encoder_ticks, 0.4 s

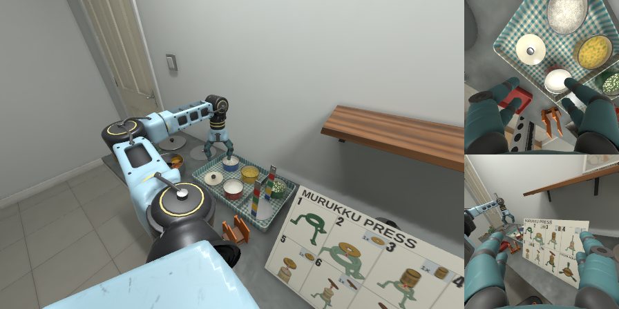R joints -22 51 41 136 130 -64 60, 359 -198 1148, 34 93 -15, 89 -37 -26, 112, tips 19 -66 131, 19 66 131, -19 66 131, -19 -66 131. L joints 82 115 -79 96 -83 96 -38, 254 608 992, -3 -6 -100, 94 -33 -1, 67, tips 18 42 131, 19 -41 131, -19 -41 131, -19 41 131. Torso joints 685. Base. Head 66 36. Camera 86 81 1401, 32 74 -59, 92 -40 0
1800,2624,2519,3596,3524,1317,2726,112,19,-66,131,19,66,131,-19,66,131,-19,-66,131,2976,3356,1154,3136,1100,3140,1617,67,18,42,131,19,-41,131,-19,-41,131,-19,41,131,685,0,0,2048,2803,2460

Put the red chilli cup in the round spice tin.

1799,2622,2517,3596,3523,1316,2723,112,19,-66,131,19,66,131,-19,66,131,-19,-66,131,2996,3157,1233,3093,1084,3235,1670,67,18,41,131,19,-42,131,-19,-41,131,-19,42,131,687,0,0,2048,2802,2460
